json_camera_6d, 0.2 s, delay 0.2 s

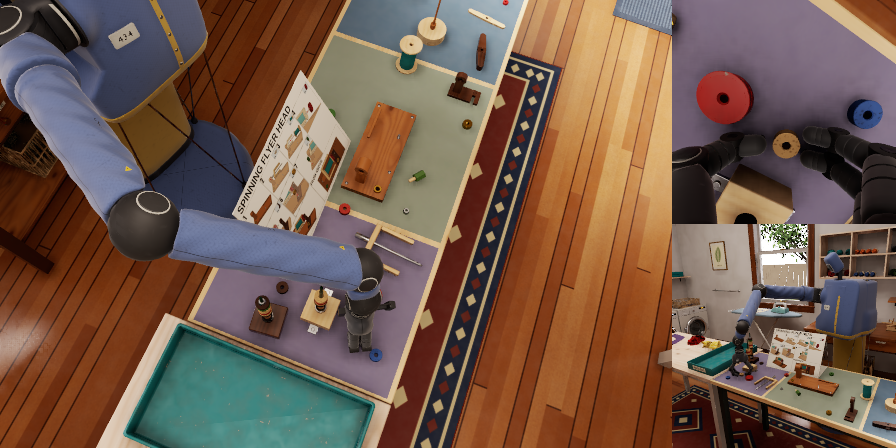R 50 255 1435, -3 37 93, 10 93 -36, 40, tips 0 -32 159, 15 30 160, -15 30 160. Base. Camera 1430, 3 -36 -93
{"arm": {"position": [0.050, 0.255, 1.435], "rotation": [0.995, -0.079, 0.067, 0.098, 0.926, -0.363], "gripper": 0.040, "thumb": [0.000, -0.032, 0.159], "index": [0.015, 0.030, 0.160], "middle": [-0.015, 0.030, 0.160]}, "base": [0.000, 0.000, 0.000]}

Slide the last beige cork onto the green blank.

{"arm": {"position": [0.050, 0.254, 1.435], "rotation": [0.995, -0.079, 0.067, 0.098, 0.926, -0.364], "gripper": 0.017, "thumb": [0.000, -0.019, 0.159], "index": [0.015, 0.018, 0.160], "middle": [-0.015, 0.019, 0.160]}, "base": [0.000, 0.000, 0.000]}
